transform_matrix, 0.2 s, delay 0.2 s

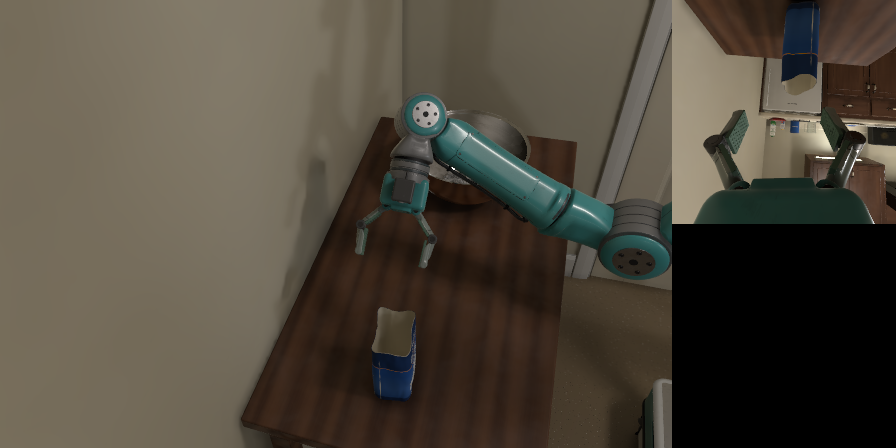R 999 120 964, 2 76 -65, -99 -6 -10, 90. Camera 822 757 1709, 27 -66 -70, -95 -31 -7
matrix: 0.112 -0.994 0.017 0.999 -0.643 -0.059 0.763 0.120 -0.757 -0.097 -0.646 0.964; gripper: 0.090

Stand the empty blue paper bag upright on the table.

done
